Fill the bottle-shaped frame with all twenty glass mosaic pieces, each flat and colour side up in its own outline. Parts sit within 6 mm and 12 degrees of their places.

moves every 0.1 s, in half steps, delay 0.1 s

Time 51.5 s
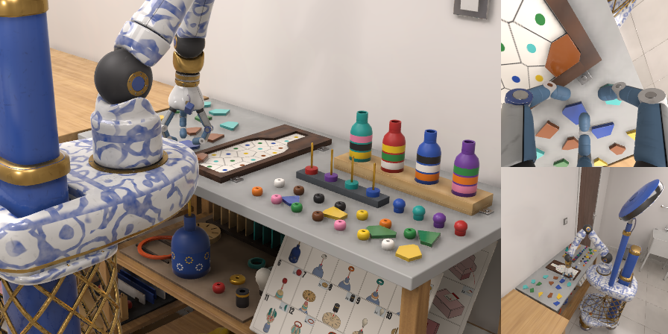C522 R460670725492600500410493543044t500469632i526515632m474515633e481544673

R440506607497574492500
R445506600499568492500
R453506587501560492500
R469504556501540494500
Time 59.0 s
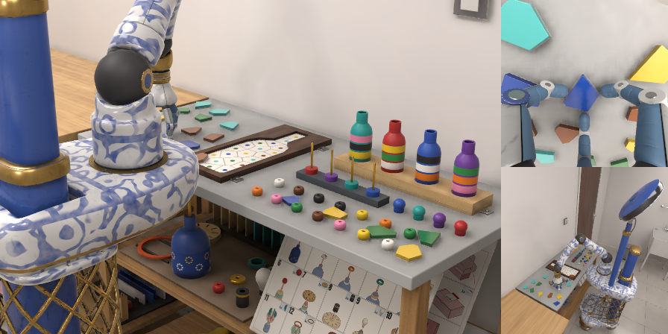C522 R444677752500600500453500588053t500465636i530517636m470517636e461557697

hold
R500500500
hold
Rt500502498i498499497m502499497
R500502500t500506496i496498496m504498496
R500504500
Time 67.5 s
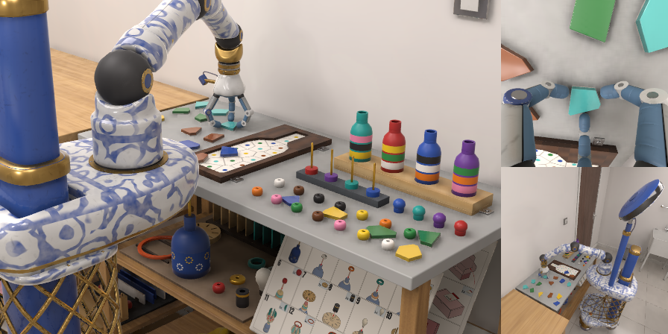C522 R489678777500600501591500542051t500467635i529517634m471517634e467580707

hold
hold
R500500500t500503498i497498499m502499499
R500502500t500506498i495497499m504497499
R500504500t500505498
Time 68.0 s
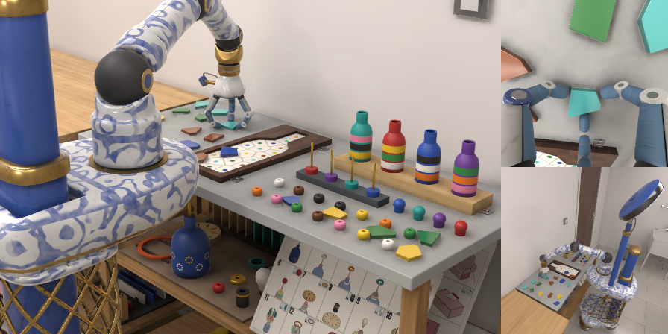C522 R489679778500600501591500542050t500467634i529517634m471517634e467580707

Rt500502499m503498499
Rt500496501i499499499
Rt500499501i496498498m504498498
hold
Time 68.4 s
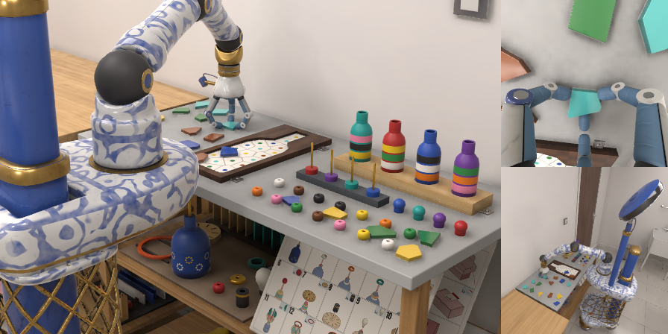C522 R489679778500600501591499542043t500470633i525514633m474515633e467581707

Rt500502499i496498498m504498498
R500494500
R500486500
R500480500
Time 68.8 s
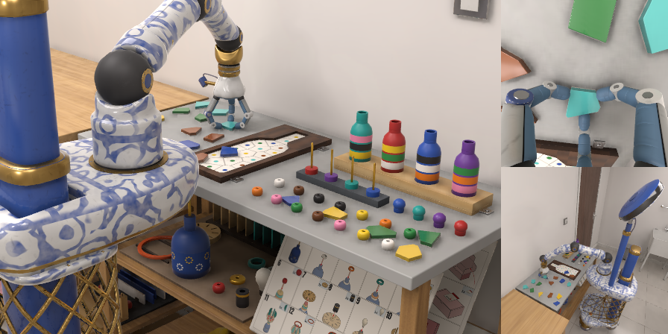C522 R489679778500600501591500542041t500469633i524513632m476514632e467581707

R500476498
R499464490500498500500
R497458473498496500500
R494466441498490500500
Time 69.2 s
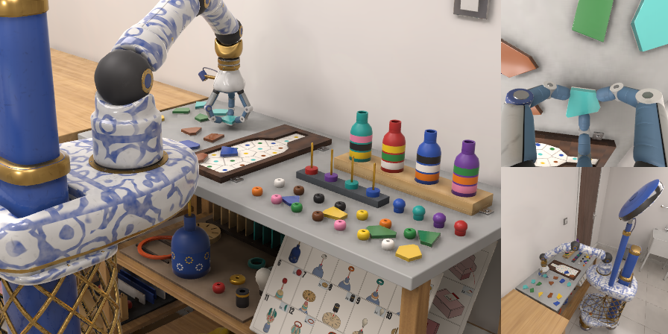C522 R489674777500600501590500543041t500469633i524513632m476514632e467576706

R492484408500484502500
R489494386500478502500
R486498373498476500500
R485502369498476500500
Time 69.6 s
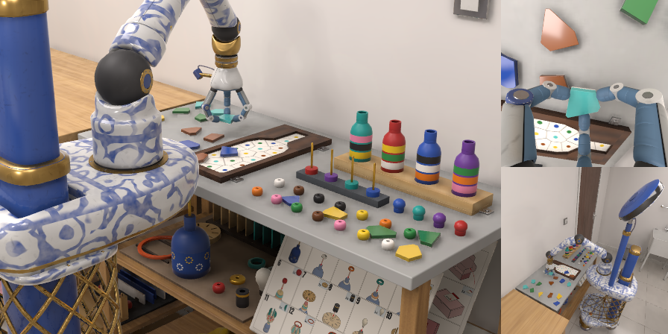C522 R487670759500600501585500552041t500469633i524513632m476514632e468559696

R487506369498476502500
R487510369498476502500
R487512369498478500500
R488512377498480500500
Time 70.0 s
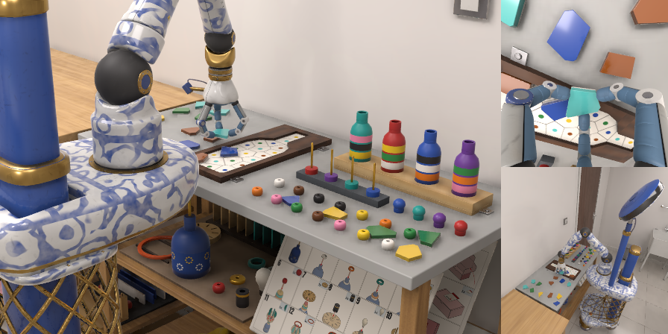C522 R484671732500600501575499567041t500469633i524513632m476514632e468544683

R489510394496480501500
R493506427498486502500
R495504461498492500500
R498502484
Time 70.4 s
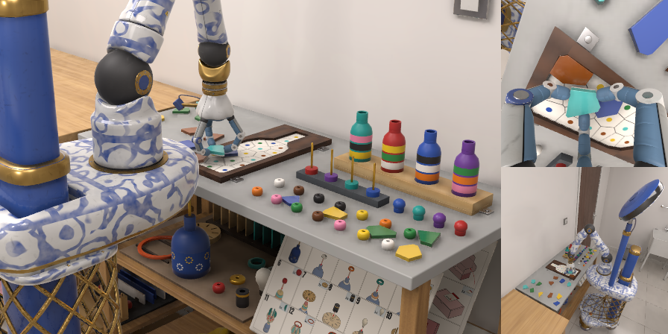C522 R481673710500600501565500576041t500469633i524513632m476514632e469538674

hold
hold
hold
R500504502500496500500
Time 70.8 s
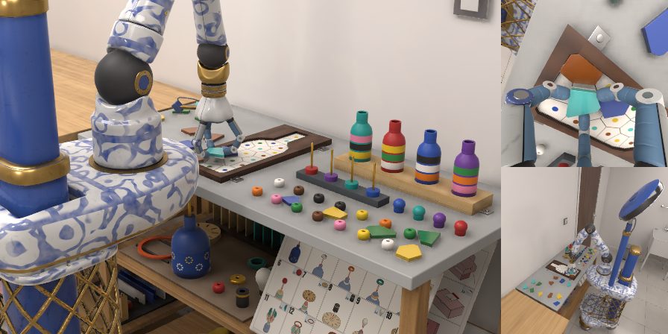C522 R481673707500600500564500577041t500469633i524513632m476514632e469537673

R500508502500490500500
R500510502
R500510500
R500510500
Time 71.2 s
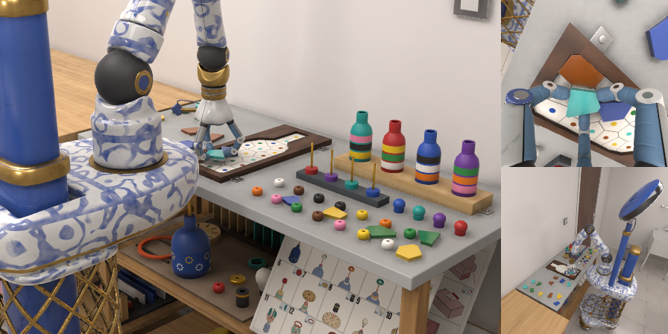C522 R481675708500600500560500580041t500469633i524513632m476514632e469539674

R500510500
R500510500
R500508500
hold
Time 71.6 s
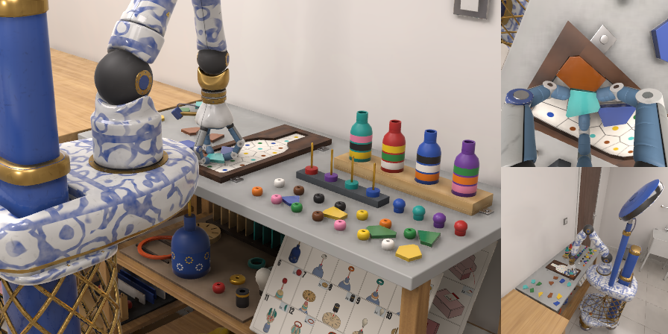C522 R481677708500600500561500580041t500469633i524513632m476514632e470540676

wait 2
Rt500501500i499499500m502499500
Rt500500499i499500500m501500500
Rt500499500i501501500m499501500
Rt500498502i502501500m498501500
R500498500t500499502
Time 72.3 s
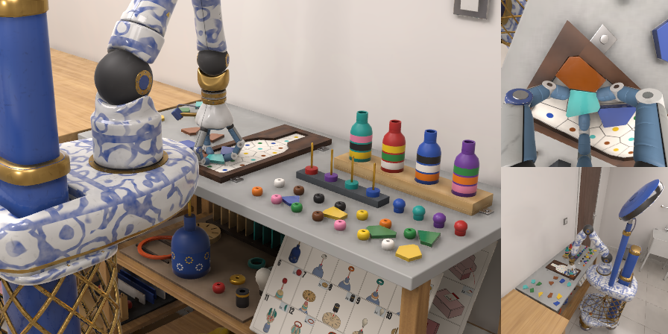C522 R481677708500600500561500580043t500468633i524514632m475514633e470540676

R500496500
R500494500
R500490500t500500499i502502501m498501501
R502484498
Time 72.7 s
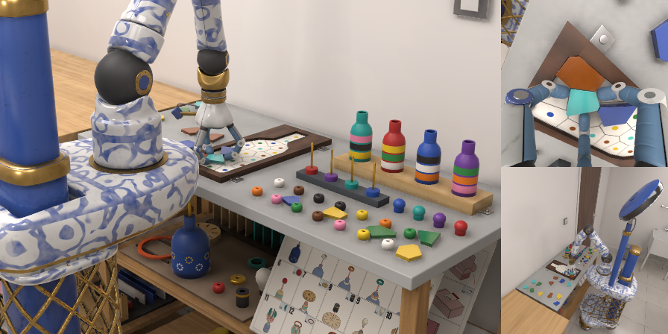C522 R481677708500600500561500580045t500467635i526514632m474515633e470540676

R505480495m498501501
R517474478500496500500t500500499i501501500m499501500
R533470460500494500500
R557478435500490500500i501500500
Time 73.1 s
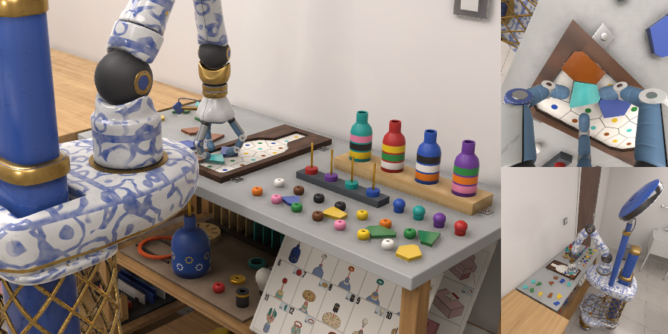C522 R483672706500600500560500580048t500468634i527516633m472516634e469537672

R574492415500488502500
R581500406500488502500
R583500404500488500500
R583500404498486498500e543500431
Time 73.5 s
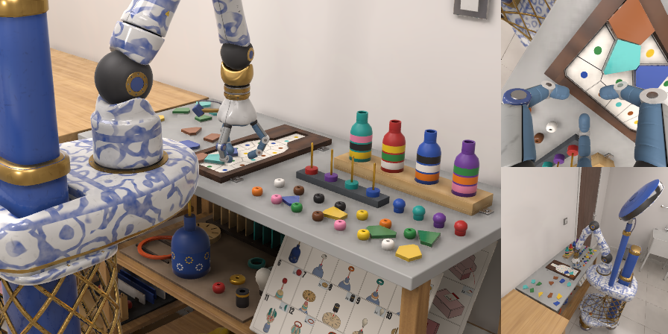C522 R497670689499600500553500585049t500468633i528516633m472516633e477534659

R583500402498486498500e541504429
R583500402500488500500e535508430
R583500402500488500500e533510432
R583500404498486498500e531514433
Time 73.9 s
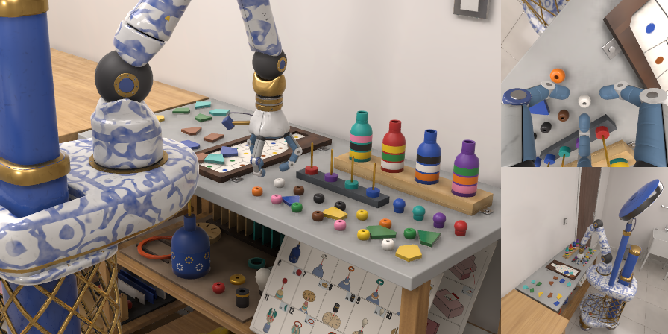C522 R514670668499600501544500590049t500468633i528516633m472516633e486535643

R583500404498486498500e529516433
R583500404500488500500e527520435
R583500402500488500500e527524435
R583502404498488498500e526530437
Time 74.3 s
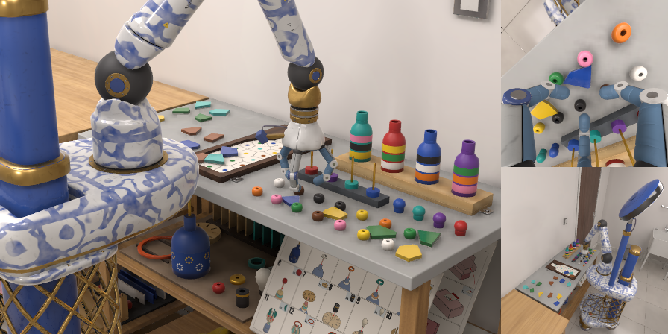C522 R532670647499600501535500594049t500468633i528516633m472516633e493539628

R583506404498486498500e526536439
R583508404500486498500e528540441
R583508406500488498500e528544443
R578508413498488498500e527546449
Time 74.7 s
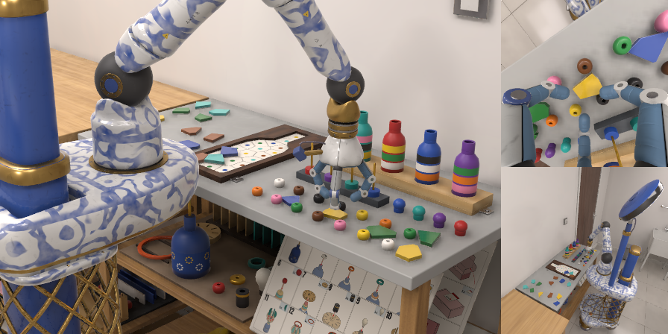C522 R549671626499600501526499597049t500468633i528516633m472516633e499546614

R566508426498490498500
R545506449498494498500
R524504473498496498500
R509500491
